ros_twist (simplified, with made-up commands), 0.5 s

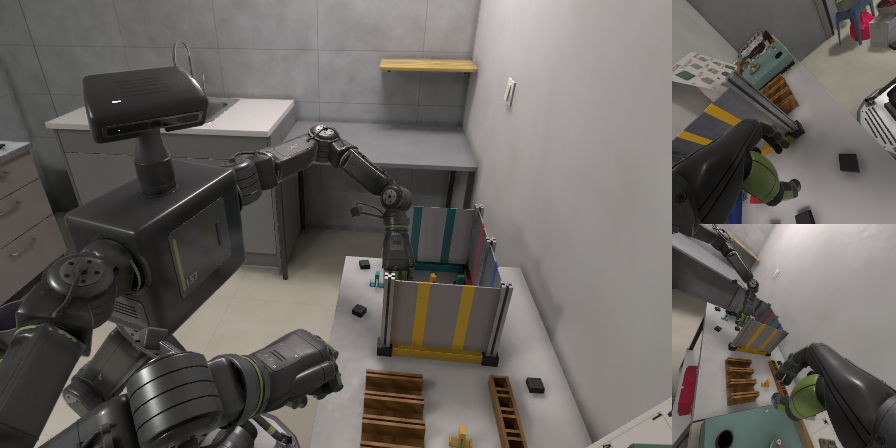R 433 -225 337, 12 32 -94, 33 88 34, 17, tips 15 31 124, 24 63 125, 6 63 125, -10 40 66, -21 40 59. L 406 298 109, 2 0 -100, -33 95 -1, 48, tips 15 -15 124, 23 -78 125, 6 -78 125, -10 -40 66, -21 -39 59. Base. Camera 605 -554 793, -33 80 -50, 93 37 0

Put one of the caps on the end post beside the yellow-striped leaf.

right_twist: {linear: {x: 0.000, y: 0.000, z: 0.000}, angular: {x: 0.00, y: 0.00, z: 0.00}}
right_gripper: {position: 0.018}
right_thumb: {thumb_x: 0.000, thumb_y: 0.000, thumb_z: 0.000}
right_index: {index_x: 0.000, index_y: 0.000, index_z: 0.000}
right_middle: {middle_x: 0.000, middle_y: 0.000, middle_z: 0.000}
right_ring: {ring_x: 0.000, ring_y: 0.000, ring_z: 0.000}
right_little: {little_x: 0.000, little_y: 0.000, little_z: 0.000}
left_twist: {linear: {x: -0.108, y: -0.012, z: -0.092}, angular: {x: 0.01, y: 0.01, z: -0.71}}
left_gripper: {position: 0.048}
left_thumb: {thumb_x: 0.000, thumb_y: 0.000, thumb_z: 0.000}
left_index: {index_x: 0.000, index_y: 0.000, index_z: 0.000}
left_middle: {middle_x: 0.000, middle_y: 0.000, middle_z: 0.000}
left_ring: {ring_x: 0.000, ring_y: 0.000, ring_z: 0.000}
left_little: {little_x: 0.000, little_y: 0.000, little_z: 0.000}
cmd_vel: {linear: {x: 0.000, y: 0.000}, angular: {z: 0.000}}
